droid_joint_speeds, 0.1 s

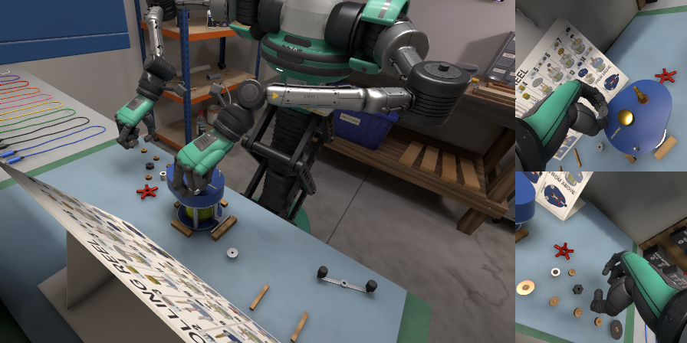R joints 89 65 -109 115 39 -52 73, 492 -234 93, 1 0 -100, 100 -1 1, 19, tips 17 24 106, 17 71 107, 7 43 74, -10 40 66, -21 39 59. L joints 84 37 -91 97 52 -56 51, 561 53 151, 2 -1 -100, -94 34 -2, 16, tips 14 -31 123, 24 -63 125, 6 -62 124, -10 -40 59, -21 -40 53. Torso joints 292. Base. Camera 857 358 525, -70 -38 -60, -56 82 12

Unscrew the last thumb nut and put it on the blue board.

[0.00, 0.01, 0.00, 0.00, 0.01, 0.01, -0.01, 0.81, 0.000, 0.000, 0.000, 0.000, 0.000, 0.000, 0.000, 0.000, 0.000, 0.000, 0.000, 0.000, 0.000, 0.000, 0.000, 0.09, -0.69, -0.11, -0.31, -0.41, -1.59, 2.12, 0.99, 0.000, 0.000, 0.000, 0.000, 0.000, 0.000, 0.000, 0.000, 0.000, 0.000, 0.000, 0.000, 0.000, 0.000, 0.000, -0.002, 0.000, 0.000, 0.00]
